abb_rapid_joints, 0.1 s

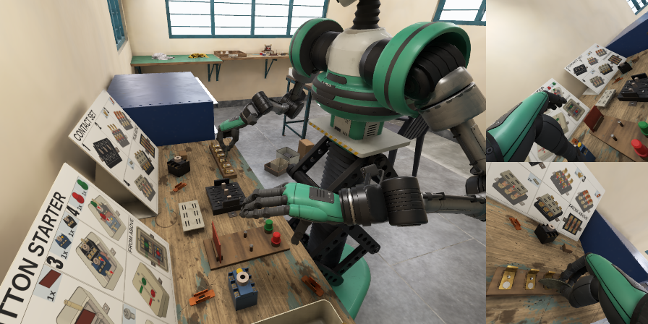R joints -5 32 -26 138 -18 -96 62, 367 -209 60, 9 -9 -99, 87 -48 12, 0, tips 15 40 123, 26 50 124, 4 53 124, -10 43 56, -22 42 51. L joints -23 38 30 124 90 -49 -45, 424 303 157, 45 -31 -84, -69 48 -54, 96, tips 15 12 123, 21 -106 124, 4 -106 125, -13 -107 122, -28 -104 102. Torso joints 282. Base. Camera 607 627 504, -30 -81 -50, -94 33 2
T_ROB_R: MoveAbsJ [-5.2,31.9,-26.4,138.3,-17.7,-95.5,62.0], vmax, fine, tool0;
T_ROB_R: g_MoveTo 0.0;
T_ROB_R: Set_thumb [15.0,40.2,123.0];
T_ROB_R: Set_index [25.9,50.4,124.2];
T_ROB_R: Set_middle [4.0,53.3,124.5];
T_ROB_R: Set_ring [-10.2,42.7,56.0];
T_ROB_R: Set_little [-22.3,42.2,50.9];
T_ROB_L: MoveAbsJ [-23.5,37.7,29.6,124.3,90.5,-48.6,-45.3], vmax, fine, tool0;
T_ROB_L: g_MoveTo 96.0;
T_ROB_L: Set_thumb [15.1,12.0,123.1];
T_ROB_L: Set_index [21.1,-105.7,124.2];
T_ROB_L: Set_middle [4.0,-106.2,125.3];
T_ROB_L: Set_ring [-12.5,-106.9,121.5];
T_ROB_L: Set_little [-28.1,-104.4,102.2];
Set_torso [282.1];
Set_base [0.0,0.0,0.0];

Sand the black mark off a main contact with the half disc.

T_ROB_R: MoveAbsJ [-3.6,30.4,-28.1,136.9,-18.7,-96.2,61.7], vmax, fine, tool0;
T_ROB_R: g_MoveTo 0.1;
T_ROB_R: Set_thumb [16.9,60.4,114.4];
T_ROB_R: Set_index [20.3,38.0,117.9];
T_ROB_R: Set_middle [4.9,41.3,117.5];
T_ROB_R: Set_ring [-10.3,42.8,55.8];
T_ROB_R: Set_little [-21.9,42.2,50.9];
T_ROB_L: MoveAbsJ [-23.3,37.8,29.6,124.2,90.5,-48.6,-45.2], vmax, fine, tool0;
Set_base [0.0,-0.1,0.0];
